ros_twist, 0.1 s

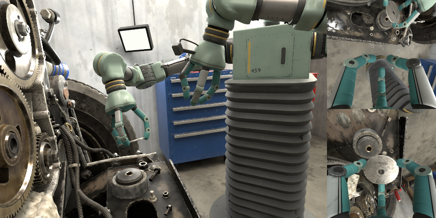R 592 -316 160, 13 35 -93, 3 93 36, 76, tips 0 -46 146, 40 23 146, -39 22 146. L 517 -141 279, 2 -36 -93, -12 -93 35, 30, tips 0 23 146, 20 -11 146, -20 -11 146. Camera 1031 81 377, -83 -52 -22, -52 85 -6

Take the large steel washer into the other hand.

right_twist: {linear: {x: -0.025, y: 0.090, z: 0.069}, angular: {x: 0.69, y: -0.22, z: -0.13}}
right_gripper: {position: 0.061}
right_thumb: {thumb_x: 0.000, thumb_y: 0.000, thumb_z: 0.000}
right_index: {index_x: 0.000, index_y: 0.000, index_z: 0.000}
right_middle: {middle_x: 0.000, middle_y: 0.000, middle_z: 0.000}
left_twist: {linear: {x: 0.112, y: -0.114, z: -0.045}, angular: {x: -0.69, y: -0.09, z: -0.22}}
left_gripper: {position: 0.012}
left_thumb: {thumb_x: 0.000, thumb_y: 0.011, thumb_z: 0.010}
left_index: {index_x: 0.012, index_y: -0.010, index_z: 0.005}
left_middle: {middle_x: -0.011, middle_y: -0.010, middle_z: 0.005}
